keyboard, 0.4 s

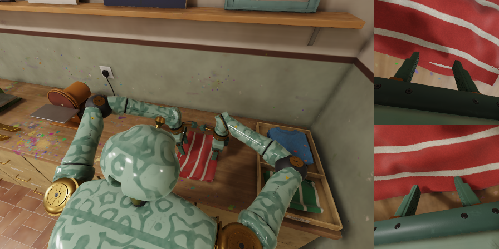R 130 701 547, -11 99 3, 20 0 98, 66. L -22 699 578, 25 97 -6, -21 0 -98, 64. Base. Camera 738, -1 68 73, 100 1 0

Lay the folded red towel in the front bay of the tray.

R> a3 f18 L> d1 f17
